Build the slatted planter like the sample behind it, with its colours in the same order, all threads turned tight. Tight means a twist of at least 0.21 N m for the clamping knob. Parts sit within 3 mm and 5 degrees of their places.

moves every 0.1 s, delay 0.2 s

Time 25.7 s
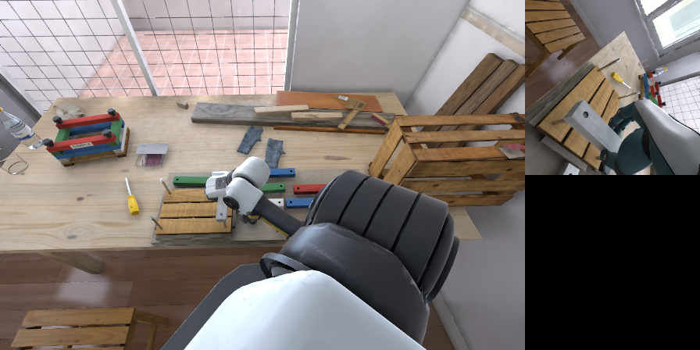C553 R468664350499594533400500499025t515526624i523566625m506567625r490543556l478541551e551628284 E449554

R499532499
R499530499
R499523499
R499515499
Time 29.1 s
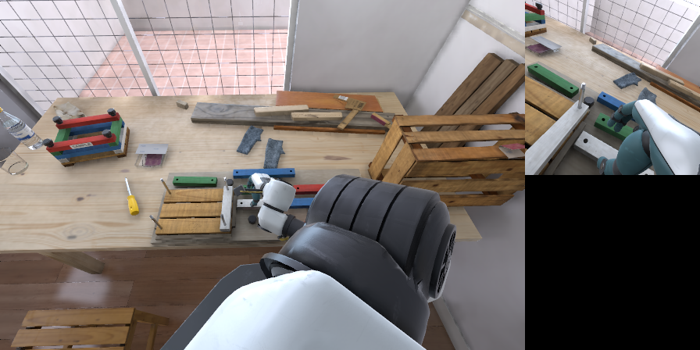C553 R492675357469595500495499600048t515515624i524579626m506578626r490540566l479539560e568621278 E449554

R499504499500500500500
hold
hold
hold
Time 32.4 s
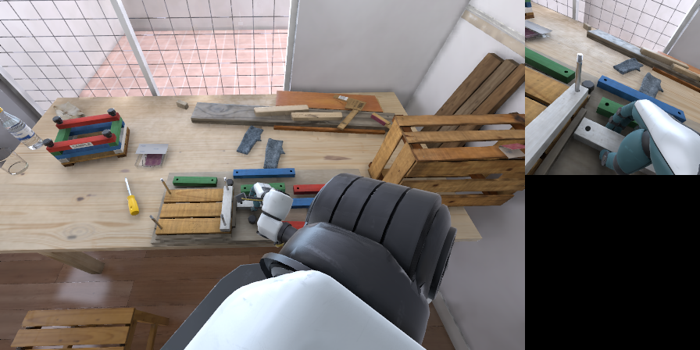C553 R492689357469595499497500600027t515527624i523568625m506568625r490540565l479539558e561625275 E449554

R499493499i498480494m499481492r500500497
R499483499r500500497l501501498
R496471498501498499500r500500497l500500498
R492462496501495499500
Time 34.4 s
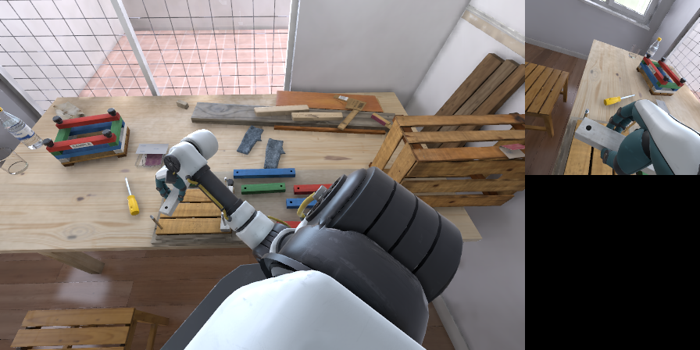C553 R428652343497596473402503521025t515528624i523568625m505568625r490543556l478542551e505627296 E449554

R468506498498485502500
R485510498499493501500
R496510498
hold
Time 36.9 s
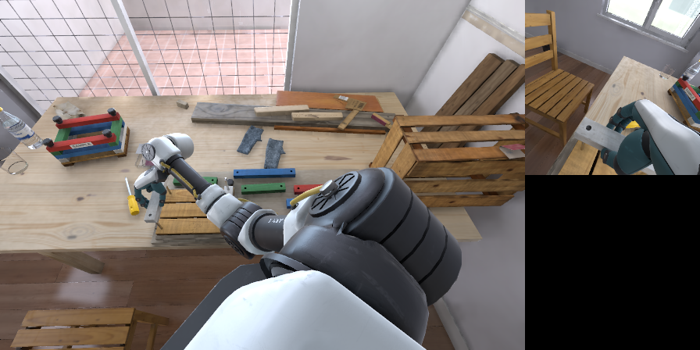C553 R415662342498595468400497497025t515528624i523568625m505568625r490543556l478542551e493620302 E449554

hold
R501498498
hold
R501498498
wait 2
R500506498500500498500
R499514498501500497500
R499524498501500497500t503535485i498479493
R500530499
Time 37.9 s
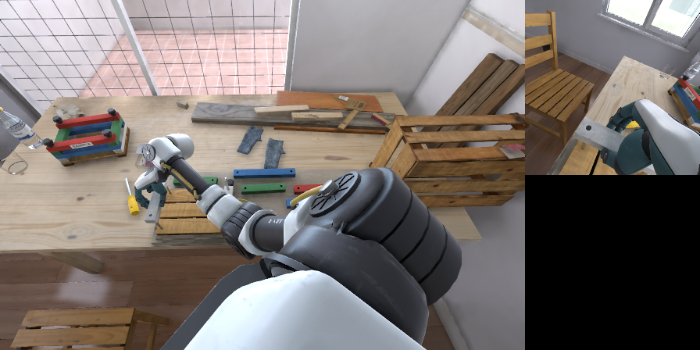C553 R415664342499595468400498497025t515528624i523569625m505568625r490543556l478542551e492620301 E449554

R501533499
R501530499
R501523499
R500515499
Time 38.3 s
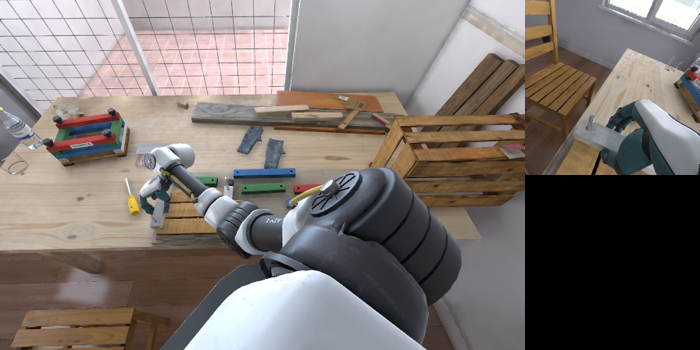C553 R415676342501595469400500497025t515528624i524568625m505568625r490543556l478542551e491619302 E449554

R500506499
hold
hold
R501499499t502527490i498484495m500485494
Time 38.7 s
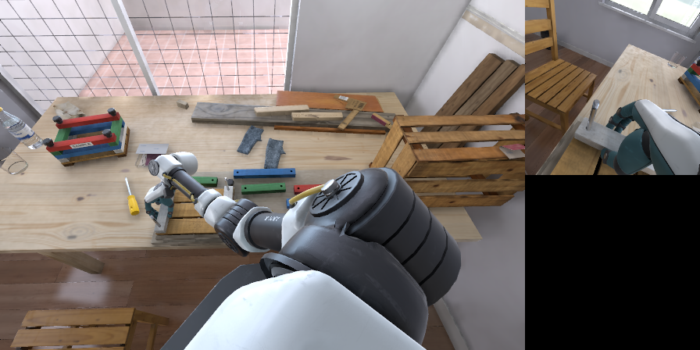C553 R415682342501595469400500497025t514528624i524568625m505568625r490543556l478542551e490618303 E449554

R500500499t500510498i499495499m500495499
R500499499t500499500i500501500m500501500
R501496499t500497500i500503500m500503500
R501487499t500496499i500505500m500505500
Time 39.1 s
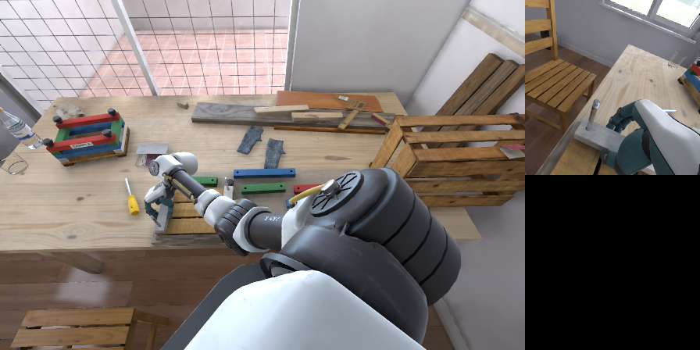C553 R415682342501595469400500497028t514526624i523569625m506569625r490543556l478542551e490618303 E449554

R501476500501501500500t500493500i500507500m500506500r500498504l500499504
R502464507505506500500t501495500i500504500m500504500r500499503l500499503
R505458514509512500500i501500500m501500500r500498506l501498506
R507455523513518501500i500498500r500499504l500499503
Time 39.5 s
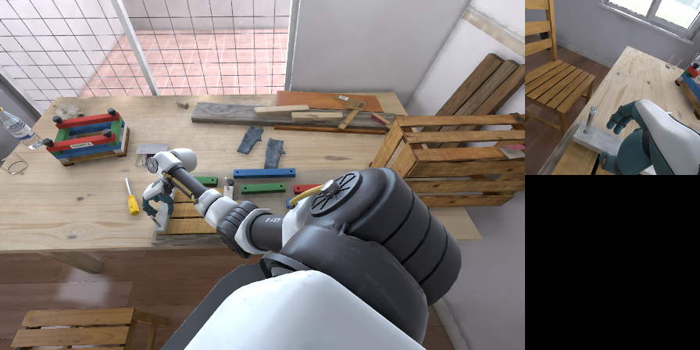C553 R415675343500596471400500500041t515520624i524576625m506575625r490542559l478541554e493620301 E449554

R509457528515522502500r500500504l500500503
R509459531516525503500t500501500r500500502l500500502
R509462531515526505500r500500502
R508470529512527506500r500500502
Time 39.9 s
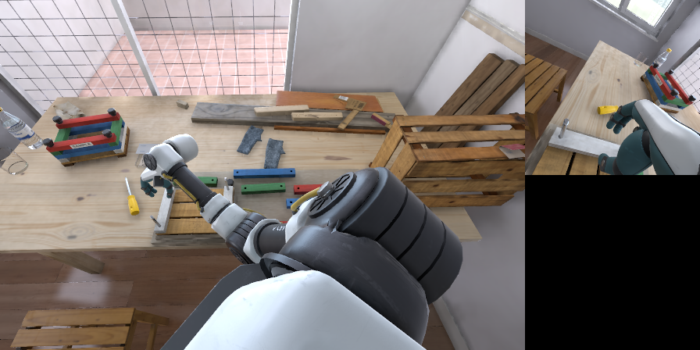C553 R418658355492599491404495528040t515519624i524574625m507574625r490541563l478540558e497624296 E449554

R508480527508528507500r500500502l501500501
R507493525504529508500r500499501
R506505522499529508500r500499501
R505517519495529508500
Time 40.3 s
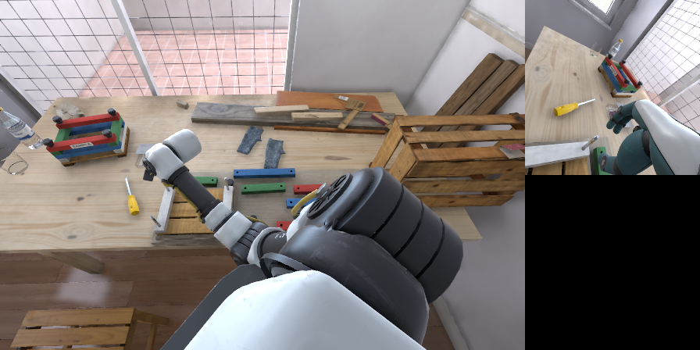C553 R421650367483598507422482560039t515520624i524574625m507574625r490541566l479539559e499626291 E449554

R505523517492529508500
R505527516491529508500
R505527516490529509500
R504527516489528508500
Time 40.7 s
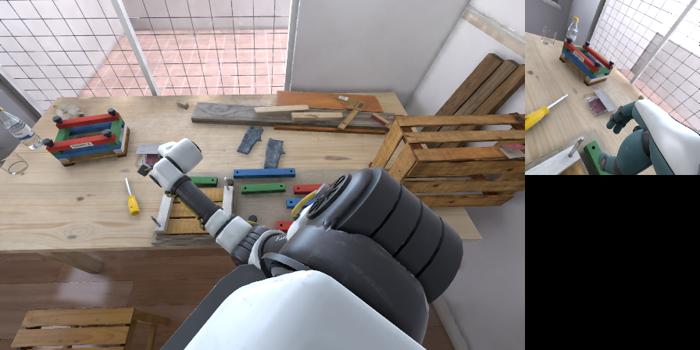C553 R423658374475597506453483587039t515520624i524574625m507574625r490540566l479539559e499626291 E449554

R504527515488528508500
R504526514489525506500
R504525511491521505500
R503523507494514503500
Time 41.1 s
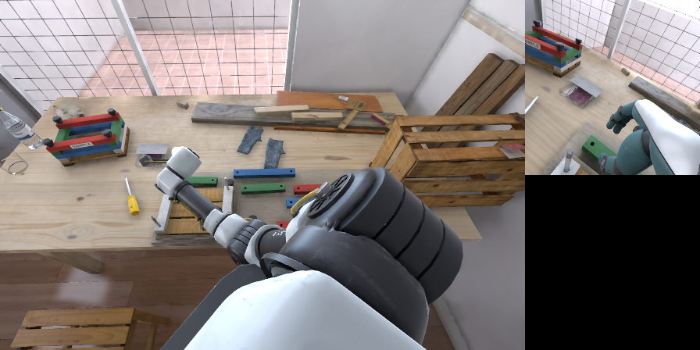C553 R424670381467594502489495599039t515520624i524574625m507574625r490540566l479539559e496624295 E449554

R501520502497507502500
R500512499
hold
hold
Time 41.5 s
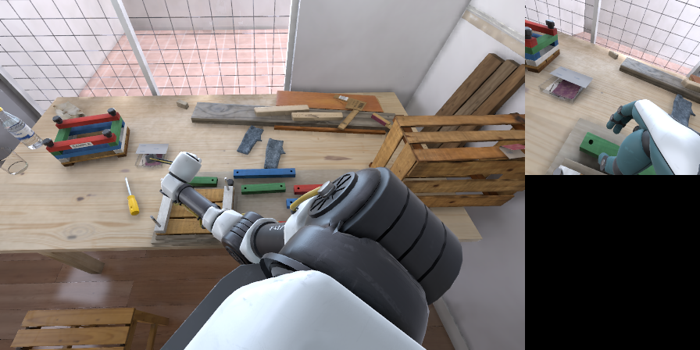C553 R425678383464593501502500600039t515520624i524574625m507574625r490540566l479539559e494622297 E449554

hold
R500506499t500502500i500499500m500498500
R500513500t500510499i500495499m500495499r500500498l500500499
R500518500t500503500i500498500m500498500r500501500l500499500
R500518499t501510498i499494499m500494498r500501498l500500499
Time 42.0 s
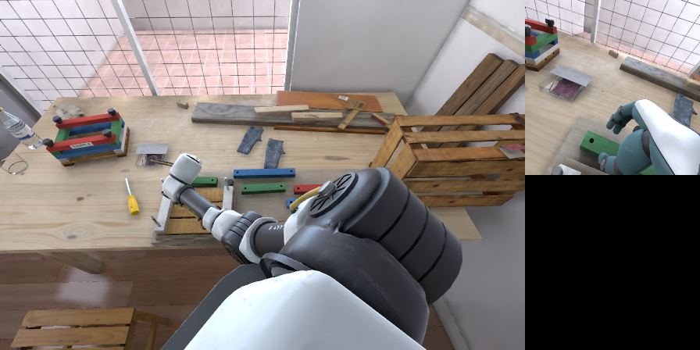C553 R424681383464593501502500600034t515523624i524572625m507572625r490540566l479539559e494622298 E449554

R501517498t500496501i500501501m500501501r500500501l500500501
R500512498m500502501
R501509498t499495501
hold
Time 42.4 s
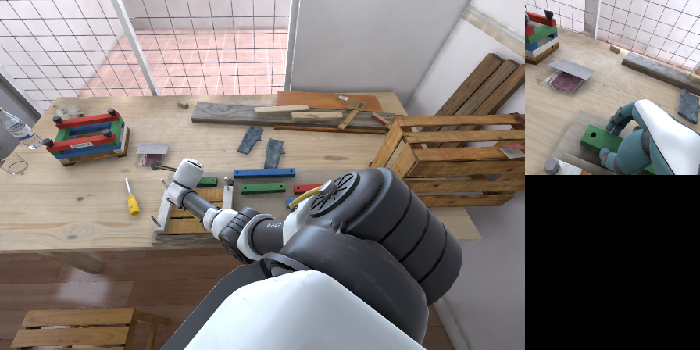C553 R425688383464593501502500600032t516524624i523571626m507571625r490540566l478539559e492621299 E449554

hold
hold
Rt500505500i500493500m500495500
hold
Rt500505500i500493500m500494500
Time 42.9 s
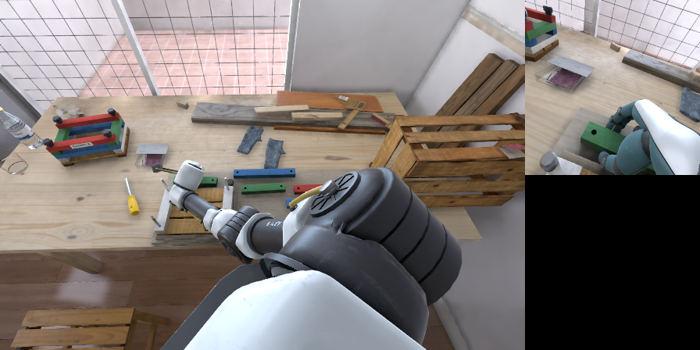C553 R425689383464593501502500600034t515522624i524571626m507571626r490540566l478539560e492621299 E449554

Rt500507499i499495499m500497499
Rt502523493i498489496m499491496r500500498l501500498
Rt504536486i498482493m499485493r500500497
R500497499t504539483i498480492m499483492r500500497l501500497
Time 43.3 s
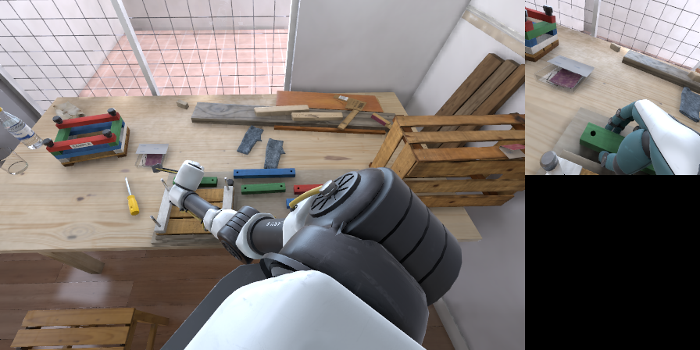C553 R425689383464593501502500600028t515524625i524566626m507567626r490540566l478539560e492621299 E449554

R500494501i497479493m499482492r500500497
R500491504t504538484r500500497l501500498
R500492510m499481492r500500497l500500498
R500496513i498478492r500500497l500500498
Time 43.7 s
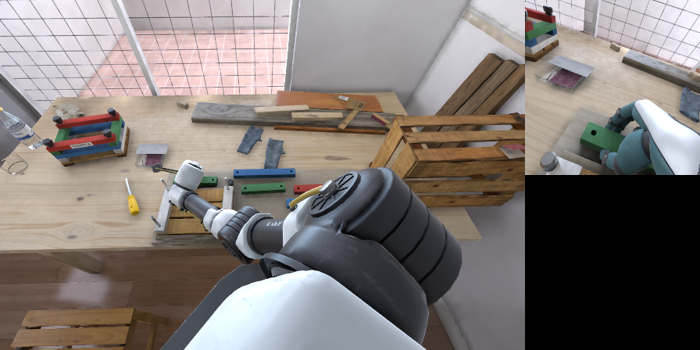C553 R425688383464593501502500600025t515526624i523567626m506567625r490540562l479539556e492621300 E449554

R500501511
R500504505r500501497l500501498
R500503500
hold
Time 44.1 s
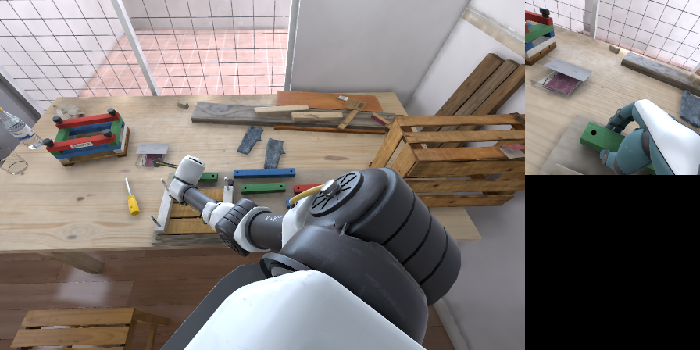C553 R424688388464593501502500600025t515526624i524566626m506567625r490540559l479539554e490618304 E449554

Rt505538483r499501499l500501498
hold
hold
R500499499t502520494i498489497m500490496
Rt500499500i500499500m500499500r501500500l500500501
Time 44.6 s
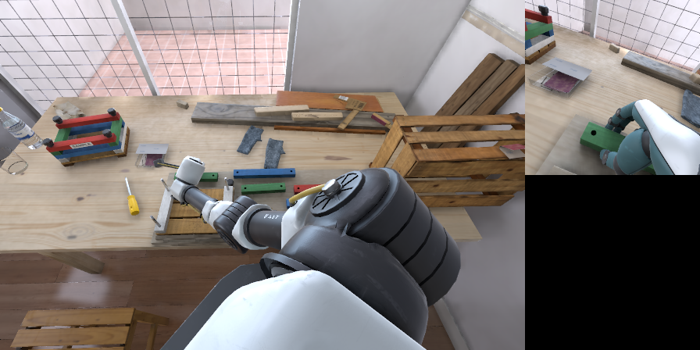C553 R425689388464593501502500600026t515526624i524566626m506567625r490542557l478541551e490617304 E449554

Rt500498500i500502500m500502500
R500496499t500497500i500504500m500504500
R500487499t500492500i500510500m500510500r500499502l501499502
R500477499t500489500i500511500m500512500r499499504l501498503
R500464499t500493500i499507500m500506500l500499502
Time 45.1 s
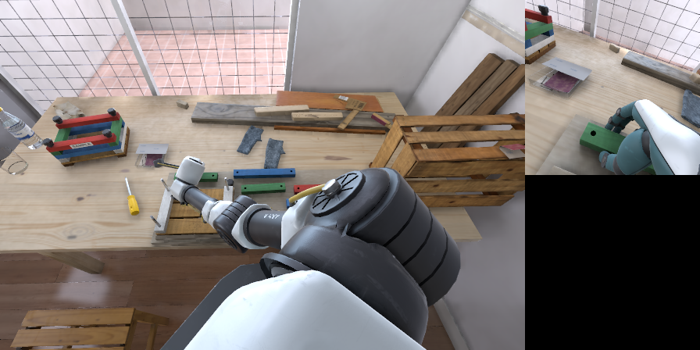C553 R424688388464593501502500600033t515522624i524570626m507570625r491541557l478541552e490618304 E449554

R500454499t500498500r500500506l500499505
R500446498t500501500
R500443498r500500504l501500504
R500443499
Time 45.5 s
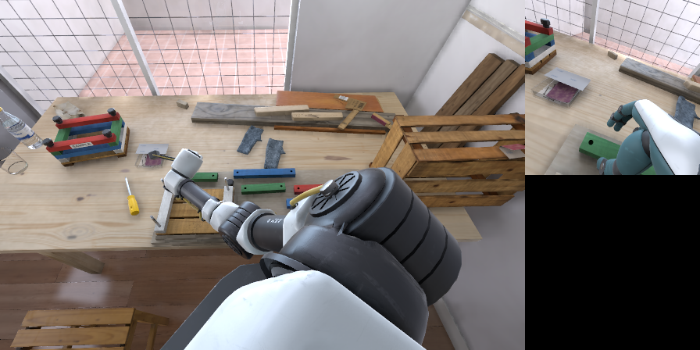C553 R424674388464593501502500600049t515514624i524579626m507579626r490540563l478539557e493621301 E449554

R500446499
R500456499
R500470499
R500484499
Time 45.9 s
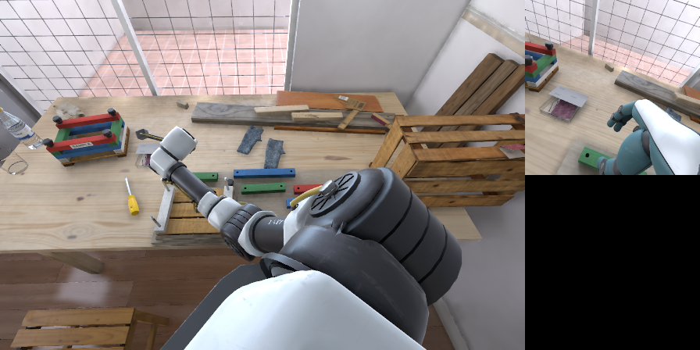C553 R424653388464593501502500600049t515515624i523579626m507578626r490540566l479539559e493620301 E449554

R500492499
R500497499
hold
hold
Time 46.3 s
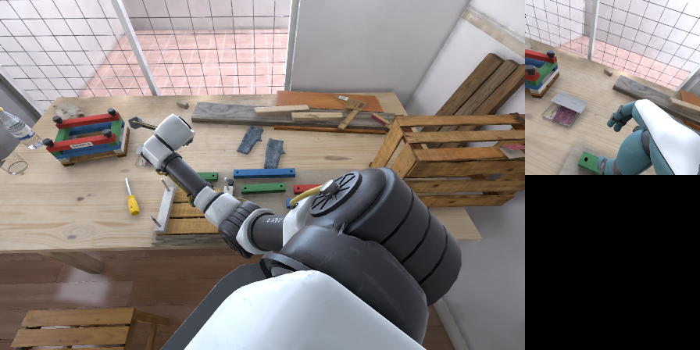C553 R424647388464593501502500600049t515515624i523579626m507578626r490540566l479539559e492620302 E449554

B496499503
B486496513
B472491526
B460487538
B453485544
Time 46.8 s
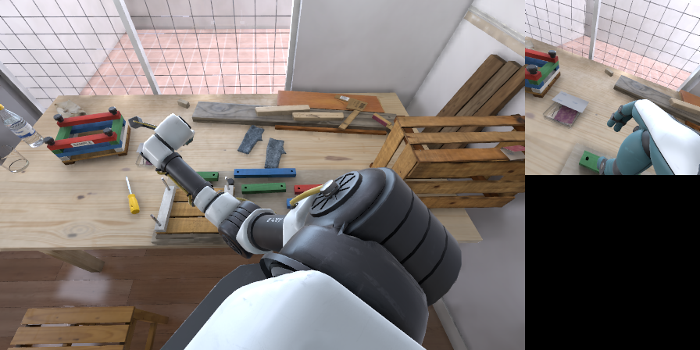C553 R426648387465593500502500600049t515515624i523579626m507578626r490540566l479539559e496620300 E449554

B452485544
B458486538
B468490529
B483495517
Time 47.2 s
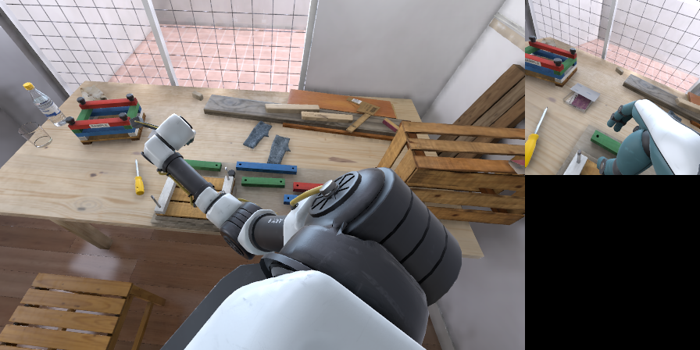C553 R425646388464593501502500600049t515515624i523579626m507578626r490540566l479539559e492620302 E449554

hold
hold
hold
hold
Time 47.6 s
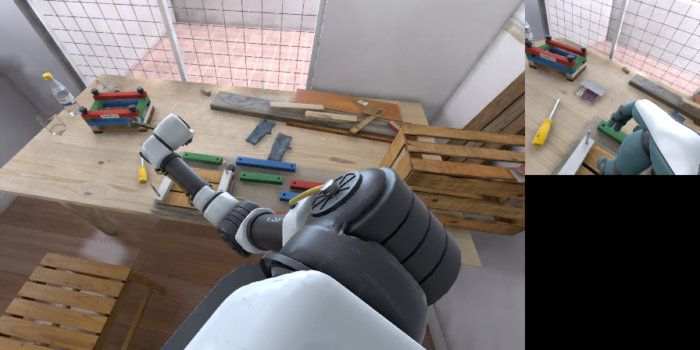C553 R423647388464593501502500600049t515515624i523579626m507578626r490540566l479539559e490619303 E449554

hold
hold
hold
hold
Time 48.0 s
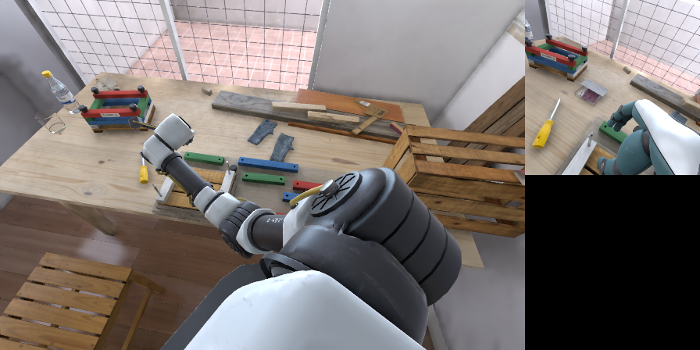C553 R425647388464593501502500600049t515515624i523579626m507578626r490540566l479539559e493620302 E449554

hold
hold
R502498499
R511498500503501498500
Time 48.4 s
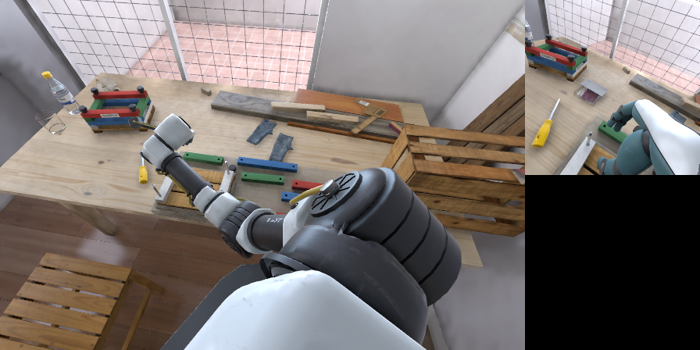C553 R424647388464593501502500600049t515515624i523579626m507578626r490540566l479539559e492620302 E449554

R523498502506502496500
R539498504510504494500
R551499507512505492500
R558503508511505493500
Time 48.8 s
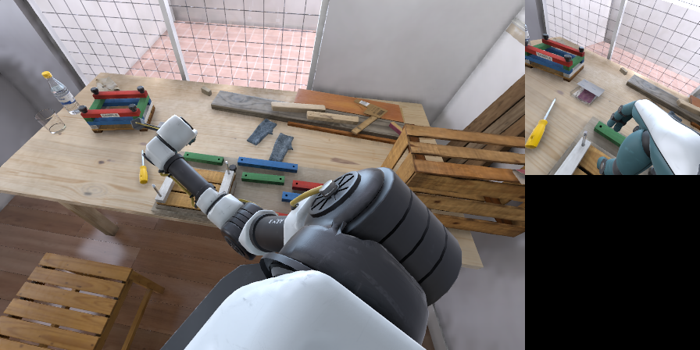C553 R430647389467594506504495600049t515515624i523579626m507578626r490540566l479539559e497623300 E449554

R559506509509504494500
R558511509505504497500
R557515510501503499500
R556519510498502502500
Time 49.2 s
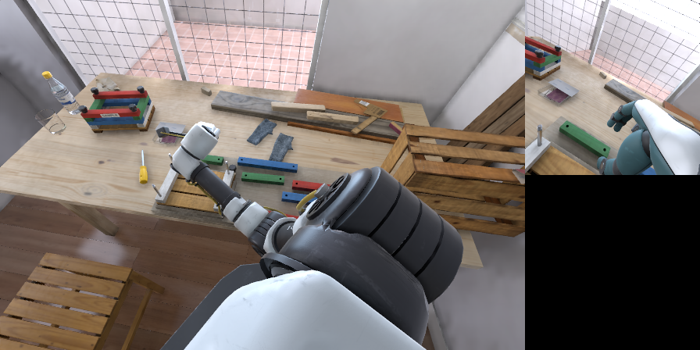C553 R453649394477595521509481598049t515515624i523579626m507578626r490540566l479539559e516628300 E449554

R556522510495502504500
R556524510494502505500
R555524511493502505500
R555525511493501504500
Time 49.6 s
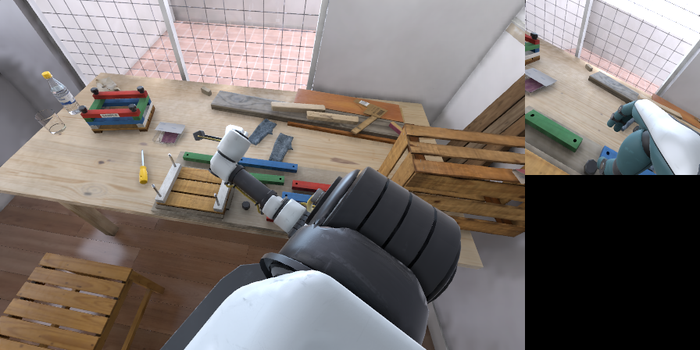C553 R475658398474595518513485598049t515515624i523579626m507578626r490540566l479539559e540625304 E449554

R554524511493501504500
R551525510493501504500
R544525508494501504500
R528523505
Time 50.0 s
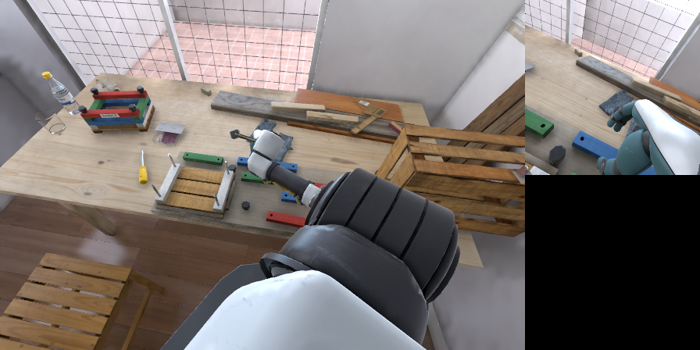C553 R496668402468594510515495599049t515515624i523579626m507578626r490540566l479539559e560615309 E449554

R512520502
R501513499
hold
hold
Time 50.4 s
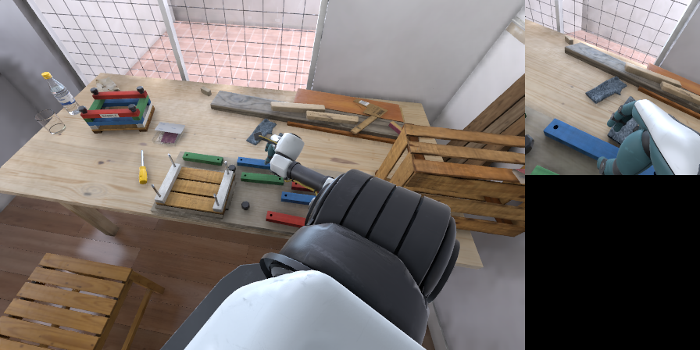C553 R506677404465594506516500599049t515515624i523579626m507578626r490540566l479539559e561614309 E449554

hold
hold
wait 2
R499498500
R499498501
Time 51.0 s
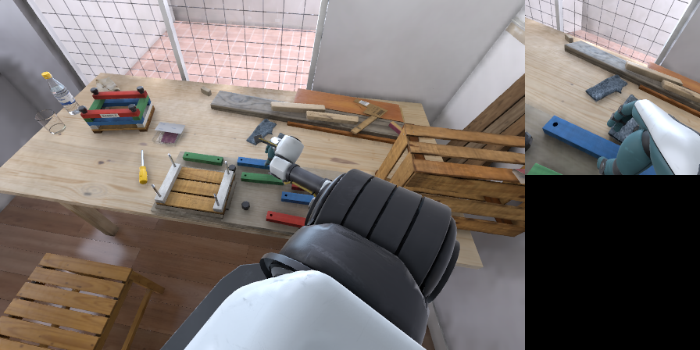C553 R506678404466594506516499599049t515515624i523579626m507578626r490540566l479539559e561615309 E449554

hold
hold
hold
R499506498499501500500t500504500i500496500m500496500
R499514498t501507499i500495499m500496499
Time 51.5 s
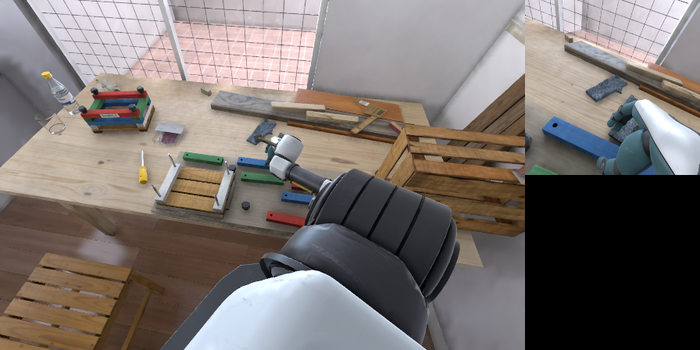C553 R506678404466594506516499599049t515515624i523579626m507578626r490540566l479539559e561615310 E449554

R499519498t500503500i500497500m500497500
R499519499t500508499i500495499m499496499r500500499l500500499
R499516499t500499500i500501500m499500500r500500501l500499500
R499513499i500501500m500501500r500500501
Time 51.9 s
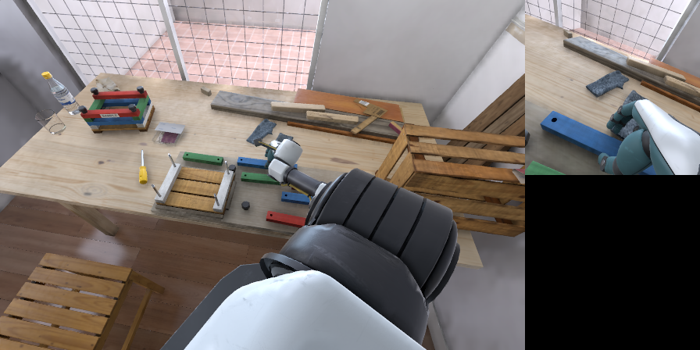C553 R506685404466594505516500599038t515521624i523574625m506574625r490540565l479539559e556618308 E449554

R499506499l500500501
R500502499
hold
hold
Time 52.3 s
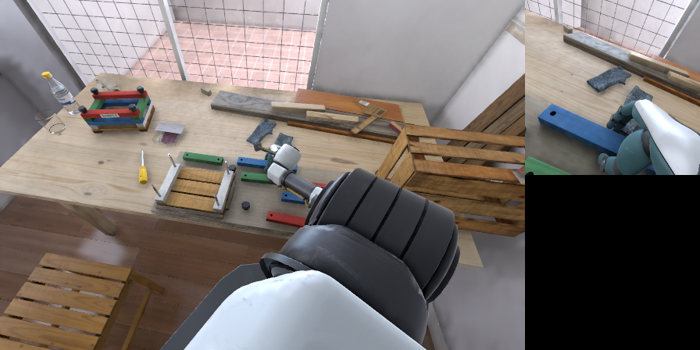C553 R506689404466594505516500599040t515519624i523574625m506575625r490540566l479539560e554619308 E449554

hold
Rt500505500i500495500m500495500
R499498499
Ri500495500m500495500
Rt500503500i500495500m500495500
Rt500503500i500495500m500495500
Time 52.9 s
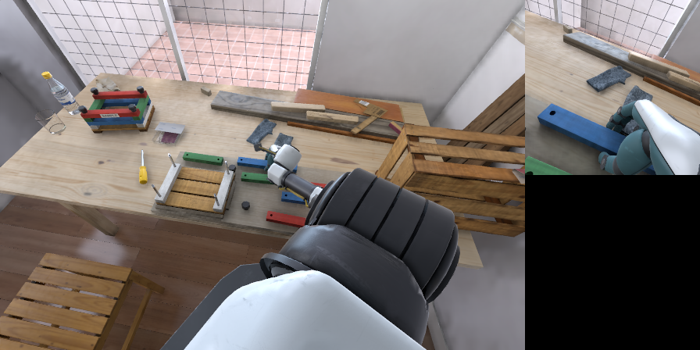C553 R506689404466594505517500599032t515523624i523570625m506570625r490540566l479539560e554619308 E449554

Rt500499500i500499500m499500500
Rt501514497i499494498m500495498r500500498l500500498
Rt503529491i498487496m499488495r500500497l501500497
Rt504538484i498481493m499483492r500500497
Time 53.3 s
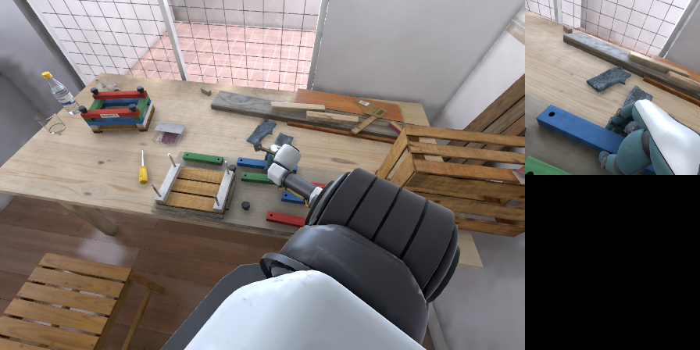C553 R506689404466594505517500599029t515524624i523567626m506568625r490540566l478539559e554619308 E449554

Rt504536485r500500497l501501497
R500493499t504536485i498479493m500481492r500500497
R500482500r500500497l500500498
R495470499r500500497l500500498
